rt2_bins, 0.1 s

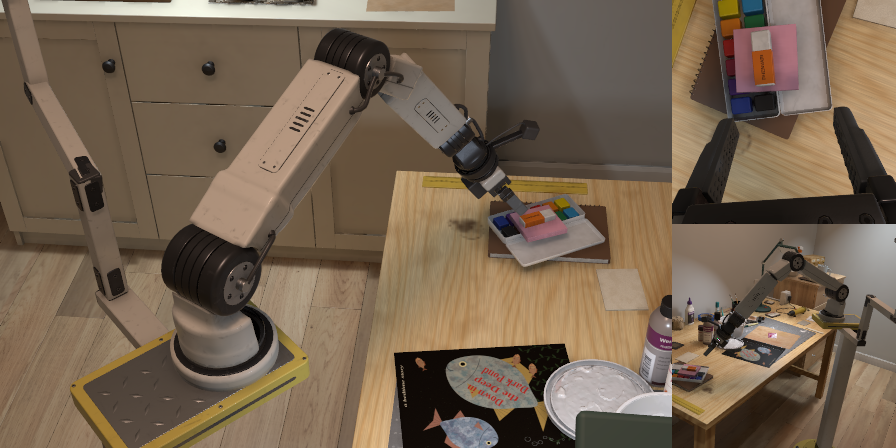R 724 110 137, 56 -17 -82, -29 -96 0, 68. Camera -288 -844 1209, 44 64 -63, 80 -60 -5

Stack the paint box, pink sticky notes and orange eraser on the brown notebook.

0 128 128 128 128 128 128 1
